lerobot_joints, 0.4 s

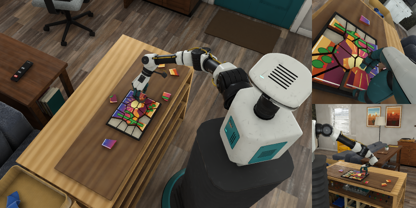R joints -7 59 61 114 -58 -89, 315 -552 62, 11 8 -99, 76 63 14, 43, tips 15 16 124, 23 75 125, 6 72 125, -10 43 56, -22 42 51. Torso joints 449. Base. Camera 442 377 1428, -13 -52 -84, -98 21 2
{"j1.pos": -7.4, "j2.pos": 58.8, "j3.pos": 61.5, "j4.pos": 114.2, "j5.pos": -57.6, "j6.pos": -88.9, "grip.pos": 45, "thumb_x.pos": 15.2, "thumb_y.pos": 15.9, "thumb_z.pos": 124.3, "index_x.pos": 23.5, "index_y.pos": 75.1, "index_z.pos": 125.3, "middle_x.pos": 6.2, "middle_y.pos": 72.2, "middle_z.pos": 125.5, "ring_x.pos": -9.9, "ring_y.pos": 42.9, "ring_z.pos": 55.8, "little_x.pos": -21.8, "little_y.pos": 41.6, "little_z.pos": 50.8, "t1.pos": 449.5, "forward.pos": 0.0, "left.pos": 0.0, "turn_left.pos": 0.0}

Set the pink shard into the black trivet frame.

{"j1.pos": -6.1, "j2.pos": 57.0, "j3.pos": 59.8, "j4.pos": 112.6, "j5.pos": -57.5, "j6.pos": -90.5, "grip.pos": 29, "thumb_x.pos": 16.1, "thumb_y.pos": 28.1, "thumb_z.pos": 122.4, "index_x.pos": 22.9, "index_y.pos": 69.2, "index_z.pos": 124.7, "middle_x.pos": 6.1, "middle_y.pos": 67.4, "middle_z.pos": 124.2, "ring_x.pos": -10.0, "ring_y.pos": 42.2, "ring_z.pos": 55.9, "little_x.pos": -21.4, "little_y.pos": 41.6, "little_z.pos": 50.8, "t1.pos": 449.5, "forward.pos": 0.1, "left.pos": -0.1, "turn_left.pos": 0.0}
